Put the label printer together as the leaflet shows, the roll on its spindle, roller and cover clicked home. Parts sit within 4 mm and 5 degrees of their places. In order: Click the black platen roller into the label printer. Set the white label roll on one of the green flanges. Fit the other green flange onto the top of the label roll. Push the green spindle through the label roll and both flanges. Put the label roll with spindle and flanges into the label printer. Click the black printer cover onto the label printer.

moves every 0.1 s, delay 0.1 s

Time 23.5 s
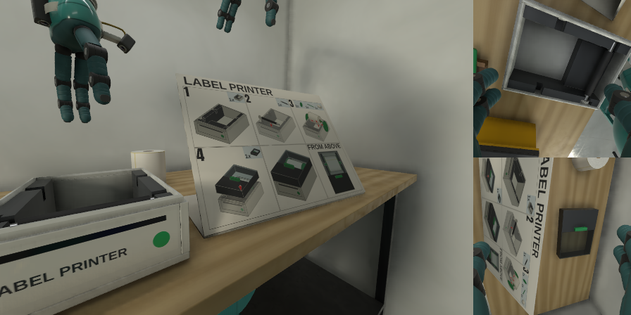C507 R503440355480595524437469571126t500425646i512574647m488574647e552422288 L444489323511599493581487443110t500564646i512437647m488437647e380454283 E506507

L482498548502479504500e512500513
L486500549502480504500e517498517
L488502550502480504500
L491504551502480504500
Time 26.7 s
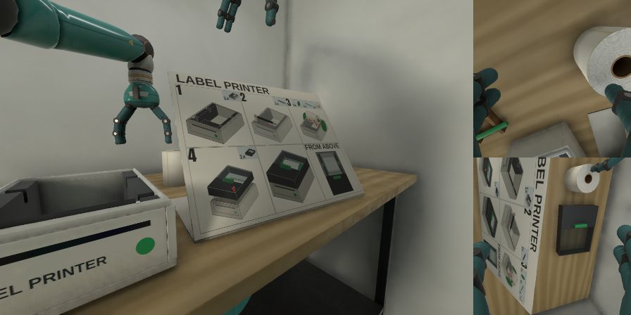C507 R503440355480595524437469571126t500425646i512574647m488574647e552422288 L436503381500600500599500512111t500565645i512437647m488437647e418458309 E506507

hold
L509499503500494500500
L518497505500488500500
L526498507500482500500
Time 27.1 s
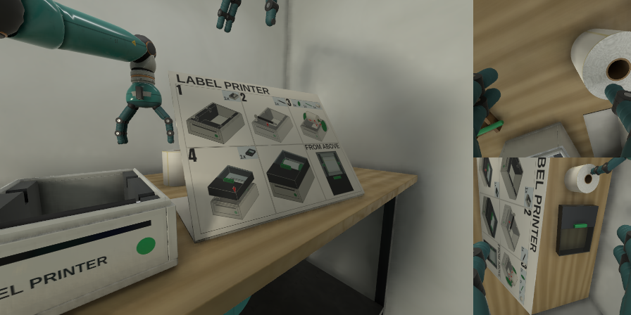C507 R503440355480595524437469571126t500425646i512574647m488574647e552422288 L438503382500600500598500518111t500565645i512437647m488437647e420458309 E506507

L528500508500479500500
L521506506500485500500
L510511503500493500500
L502509502500497500500
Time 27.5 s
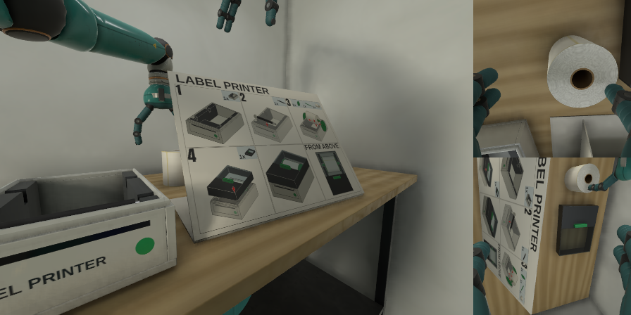C507 R503440355480595524437469571126t500425646i512574647m488574647e552422288 L448504384500600500591500541111t500565645i512437647m488437647e431457312 E506507

L500503501
hold
hold
L507497502502502500500
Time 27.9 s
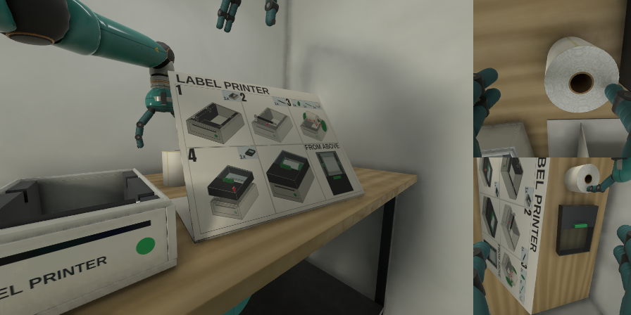C507 R503440355480595524437469571126t500425646i512574647m488574647e552422288 L448506385500600500591500542111t500565646i512437647m488437647e432458312 E506507

L514494503503504501500
L519493504504506502500
L520496505505506502500
L514502504503504501500
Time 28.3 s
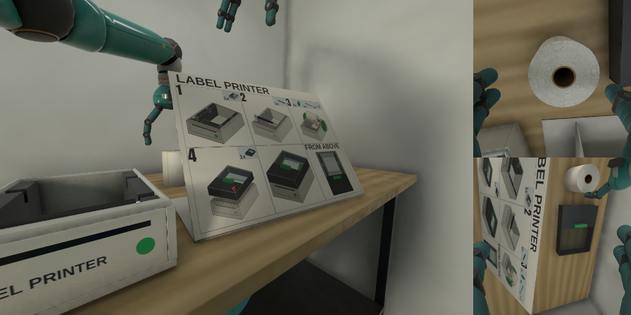C507 R503440355480595524437469571126t500425646i512574647m488574647e552422288 L456503386498600506594500535111t500565645i512437647m488437647e435457312 E506507

L505507502501502501500
L500507501
hold
hold
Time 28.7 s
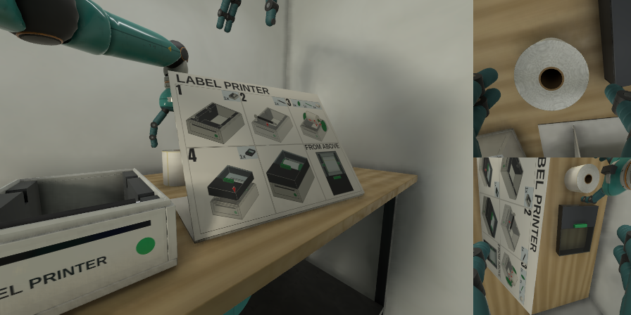C507 R503440355480595524437469571126t500425646i512574647m488574647e552422288 L457506387497600507594500534111t500565646i512437647m488437647e435458312 E506507

hold
L500509501t500493500i500504500m500504500
L500518502
L499522503i500504500m500504500
L499520502i500504500m500505500
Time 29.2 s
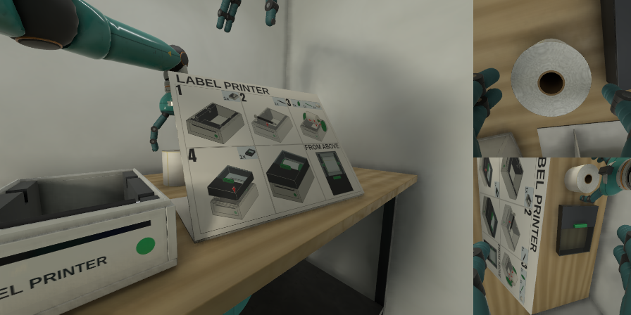C507 R503440355480595524437469571126t500425646i512574647m488574647e552422288 L457509387497600507594500534103t500560646i512440647m488440647e435460313 E506507

L500513501i500504500
Lt500499500i500504500m500505500
Lt500498500i500504500m500505500
Lt500497500i500504500m500505500
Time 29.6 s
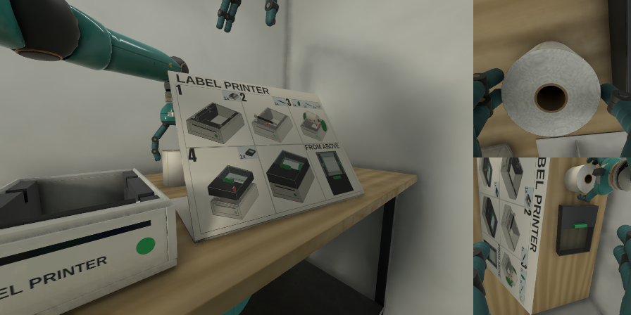C507 R503440355480595524437469571126t500425646i512574647m488574647e552422288 L457515388497600507594500534097t500558646i512444647m488444647e435463313 E506507

Lt500497500i500504500m500505500
Lt500497500i500505500m500505500
Lt500497500i500505500m500505500
Lt500497500i500505500m500499500
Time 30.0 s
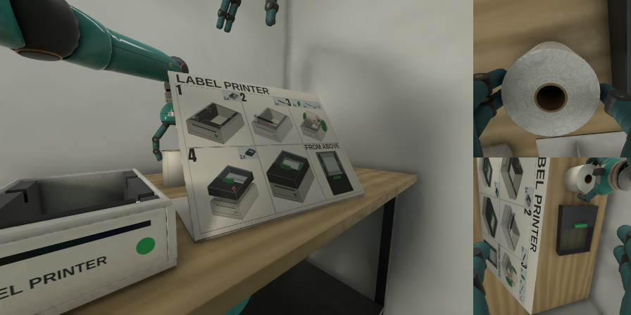C507 R503440355480595524437469571126t500425646i512574647m488574647e552422288 L457515388497600507594500534088t500554646i512449647m488449647e435463313 E506507

Lt500496500i500505500m500499500
Lt500496500i500499500
Lt500500501i500501500m500501500
Lt500490500i500509500m500509500
Lt500479499i500519499m500518500
Lt500471496i500525498m500524498
L500499500
